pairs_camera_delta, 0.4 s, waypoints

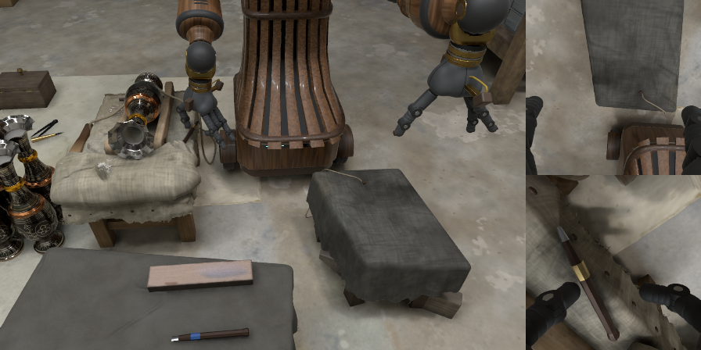R -186 -128 1117, -14 71 69, 87 43 -26, 51, tips 0 -39 138, 23 101 130, 0 30 131, -23 101 130. L 350 -96 775, 0 73 68, -100 5 -6, 126, tips 0 76 145, 23 -102 130, 0 -74 147, -23 -102 130. Camera 684, 0 -73 -68

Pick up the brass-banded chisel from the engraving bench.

R: position x=-7 y=-1 z=-3 rotation rx=-2.5 ry=-1.5 rz=-1.2 grip=-22 thumb thumb_x=+0 thumb_y=+12 thumb_z=-9 index index_x=+0 index_y=+2 index_z=-1 middle middle_x=+0 middle_y=-12 middle_z=+0 ring ring_x=+0 ring_y=+2 ring_z=-1 | L: position x=+0 y=+0 z=+0 rotation rx=+0.1 ry=+0.0 rz=+0.0 thumb thumb_x=+0 thumb_y=+0 thumb_z=+0 index index_x=+0 index_y=-1 index_z=-1 ring ring_x=+0 ring_y=-1 ring_z=-1
